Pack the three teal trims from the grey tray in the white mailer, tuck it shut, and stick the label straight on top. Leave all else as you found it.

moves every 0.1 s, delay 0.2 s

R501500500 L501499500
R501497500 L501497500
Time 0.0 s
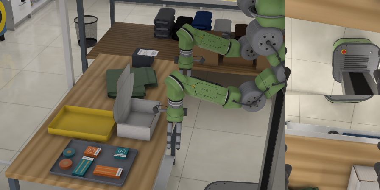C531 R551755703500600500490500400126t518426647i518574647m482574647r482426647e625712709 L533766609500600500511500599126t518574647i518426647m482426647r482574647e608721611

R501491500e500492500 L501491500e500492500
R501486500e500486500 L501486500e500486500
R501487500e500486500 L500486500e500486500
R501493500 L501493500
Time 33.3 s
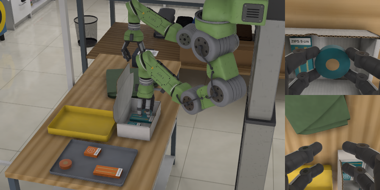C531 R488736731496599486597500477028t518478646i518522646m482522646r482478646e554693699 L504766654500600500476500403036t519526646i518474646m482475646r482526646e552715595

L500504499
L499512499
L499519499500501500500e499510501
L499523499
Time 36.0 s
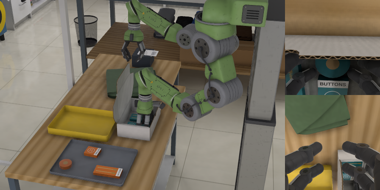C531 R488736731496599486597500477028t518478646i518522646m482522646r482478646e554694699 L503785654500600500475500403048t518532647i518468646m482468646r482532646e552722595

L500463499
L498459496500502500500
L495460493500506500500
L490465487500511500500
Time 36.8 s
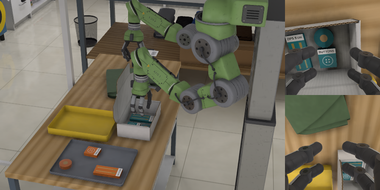C531 R488736731496599486597500477028t518478646i518522646m482522646r482478646e554694699 L496756647499600503454502411048t518532647i518468646m482468646r482532646e551713594

L485483481501515501500
L492491489500508501500
hold
hold
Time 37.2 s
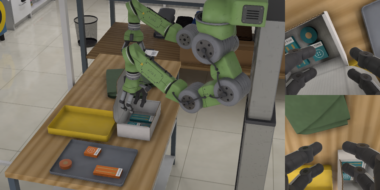C531 R488736730496599486597500477028t518478646i518522646m482522646r482478646e554694699 L490749639499600505435503424048t518532647i518468646m482468646r482532646e550711592

L502500500500500500500
B499500500
B490499499
B476498498
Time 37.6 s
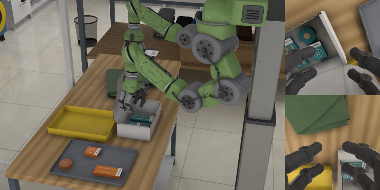C531 R489736731496599486597500477028t518478646i518522646m482522646r482478646e554694699 L490749639499600504434503425048t518532647i518468646m482468646r482532646e550711592

B464497496
B462496496
B470497497
L499500500
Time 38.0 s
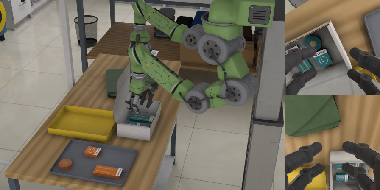C531 R502736729496599486597500476028t518478646i518522646m482522646r482478646e568693697 L503749638499600505434503425048t518532647i518468646m482468646r482532646e563711591

hold
hold
hold
hold
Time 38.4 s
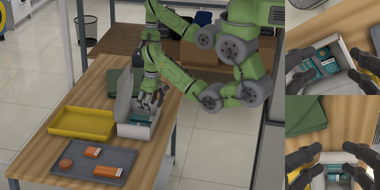C531 R506736729496599486597500476028t518478646i518522646m482522646r482478646e570694698 L506749638499600504433503425048t518532647i518468646m482468646r482532646e565711591

hold
hold
hold
hold
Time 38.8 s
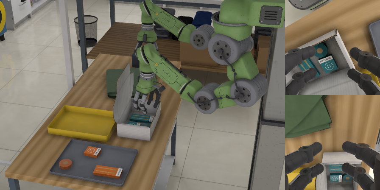C531 R506735729496599486597501476028t518478646i518522646m482522646r482478646e571694697 L506749637498600505433502425048t518532647i518468646m482468646r482532646e565711590

hold
L497500500500501500500
L495496498501506500500
Re500501500 L491491497501513501500e493493502
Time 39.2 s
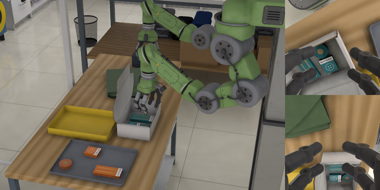C531 R505736729496599486597500476028t518478646i518522646m482522646r482478646e570694697 L505749638499600504433503426048t518532647i518468646m482468646r482532646e565711591

L483487495502520502500
R501499498 L476485495502526502500
R494499492 L472485495502528502500
R487498484 L471484495502529502500t500497500i500502500m500502500r500498500
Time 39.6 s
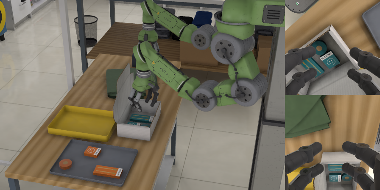C531 R506736729496599486597501476028t518478646i518522646m482522646r482478646e571694697 L498744636499600507415503447048t518532647i518468646m482468646r482532646e560708593

R483498478 L472483495503529502500i500504500m500504500r500496500
R482497475 L473483495503529502500t500493499i500509499m500509499r500491499
R482497474 L474484495503528502500t500497500i500503500m500503500r500496500
R482497474 L475484495502527502500t500497500i500503500m500503500r500497500
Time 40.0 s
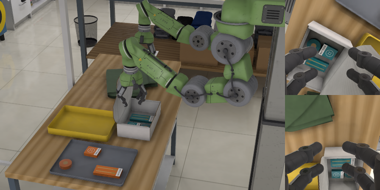C531 R499735721496599487597500476028t518478646i518522646m482522646r482478646e567694695 L486738635501599511401502487040t518528646i518472646m482472646r482528646e549705596

R481497475500500500500 L475488497502522502500t500494499i500507499m500507499r500493499
R481497476 L475492500502517501500t500496501i500503501m500504501r500496501
R483498477e489493494 L476498502501510501500t500499500i500500501m500500501r500499500
R486498480 L480502503t500496499i500505499m500505499r500495499
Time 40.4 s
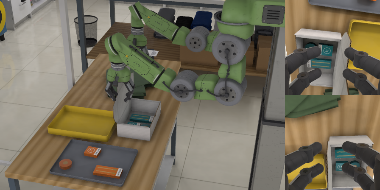C531 R491734711497599487597500476028t518478646i518522646m482522646r482478646e562694692 L475733634504599513402501521029t518522646i518478646m482478646r482522646e538700598

R493498488 L489502502t500499500i500501500m500501500r500500501
L498500500500500501500r500501500
R502498499 Lt500502501m500498501r500502501
Lr500501500
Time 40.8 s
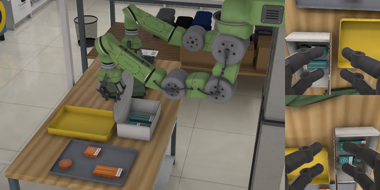C531 R486734705497599487597500476028t518478646i518522646m482522646r482478646e560692691 L468734635504599513403500525026t518521646i518479646m482479646r482521647e533700599

L501499500
hold
R500504499i500499500m500499500r500501500 L501503500t500498499i500502499m500503499r500497499
R501510498t500504499i500494498m500493498r500506498 L503510501t500494498i500507498m500508498r500492498
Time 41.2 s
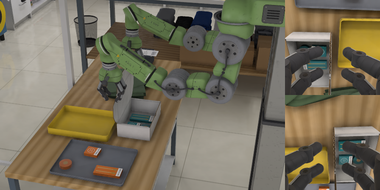C531 R487734705497599487597500476028t518478646i518522646m482522646r482478646e560692691 L469734635503599513403500525028t518522647i518478646m482478647r482522647e533701599

R503516497t500504500i500496500m500496500r500504500 L504516502t500496500i500503500m500503500r500496500e504508500
R503519497t500502500i500497500m500497500r500503500 L504519502t500498500i500503500m500503500r500497500e506506499
R502520497t500500501i500501501m500501501r500499501 L504519502t500501501i500499501m500500501r500501501
R502518497500500500500 L503519502500499500500t501500500m500501500r500499500
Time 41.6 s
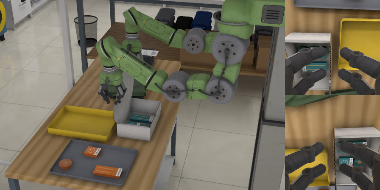C531 R487740704497599487597500476021t518481646i518518646m482518646r482482646e561697690 L470740636504599513403500524020t518518646i518482646m482483646r482517646e535703599

R502513497t500503499i500496499m500495499r500504499 L502514502t500496499i500505499m500506498r500494498
R501506499t500502500i500499500m500499500r500501500 Lt500501500i500499500m500501500r500500501
Rt500502500i500499500m500498500r500501500 Lt500497499i500504499m500504499r500496499
Rt500504499i500494498m500494498r500506498 Lt500500501i500500501m500498501r500502501
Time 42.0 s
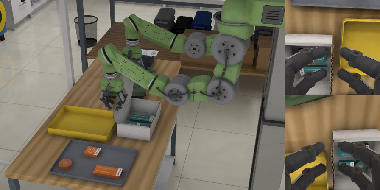C531 R487746704497599486597500476018t518483646i518517646m482516646r482483646e561700690 L470746637504599513403500524016t518516646i518484646m482486645r482514645e536707599

Rt500503501i500497501m500497501r500503501 Lt500497501i500503501m500503501r500497501
Rt500504501m500497501 Lt500497501i500503501r500497501
Rt500503500i500498501m500498501r500502501 Lt500496500i500504500m500504500r500496500
Rt500505500i500496500m500495500r500504500 Lt500495500i500505500m500505500r500495500
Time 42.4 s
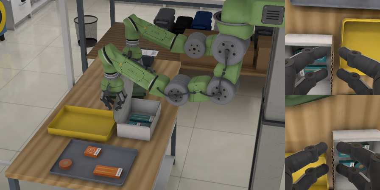C531 R487746704497599487597500476011t518486647i518514646m482513646r482486646e561700690 L470746637503599513403500524012t518514647i518486647m482487647r482513647e536707599

Rt500505500i500495500m500495500r500505500 Lt500495500i500505500m500505500r500495500
Rt500505500i500496500m500495500r500504500 Lt500495500i500505500m500504500r500495500
Rt500505500i500495500m500498500r500505500 Lt500495500i500505500m500502500r500495500
Rt500500499i500495500m500500499r500505500 Lt500499499i500502499m500503499r500497499
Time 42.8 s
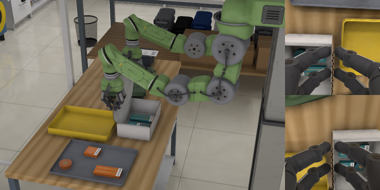C531 R487746704497599487597500476002t518492647i518510647m482509647r482491646e561700690 L470746637504599513403500524002t518508647i518491647m482492647r482508647e536707599

Rt500502499i500498499m500497499r500501499 Lt500496497i500507496m500508496r500492496
Rt500506497i500494496m500491496r500505497 Lt500495497i500509495m500510495r500491495
Rt500508497i500492496m500489496r500507496 Lm500509496
Li500507497
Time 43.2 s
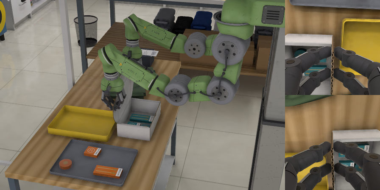C531 R487746704497599486597500476000t518493647i518508646m482508647r482492646e561700690 L470746637504599513403500524000t518508646i518492646m482492646r482507647e536707599

R502499499500503500500 L502499499500497500500
R504499499500508500500 L504499499500492500500
R505499498500512500500 L505499499500488500500
R506499498500514500500 L506499499500486500500
